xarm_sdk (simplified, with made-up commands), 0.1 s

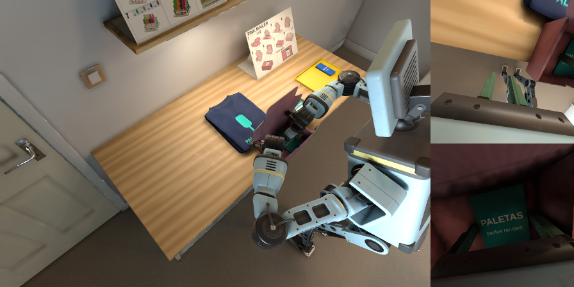R 441 31 18, 13 0 -99, 0 -100 0, 110. L 375 305 133, -1 -8 -100, 0 -100 8, 28. Base. Camera 168 800 1090, 40 -36 -84, -67 -74 0
right.set_servo_cartesian([440.7, 31.5, 18.0, -179.9, -7.7, 0.1])
right.set_gripper_position(850)
left.set_servo_cartesian([375.0, 304.6, 132.8, 175.2, 0.4, 0.1])
left.set_gripper_position(217)
base.move(0.0, 0.0, 0.0)

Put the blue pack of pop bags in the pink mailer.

right.set_servo_cartesian([440.7, 30.7, 59.5, -179.9, -7.7, 0.1])
left.set_servo_cartesian([375.0, 304.5, 132.8, 175.2, 0.4, 0.1])
base.move(0.0, 0.2, 0.0)
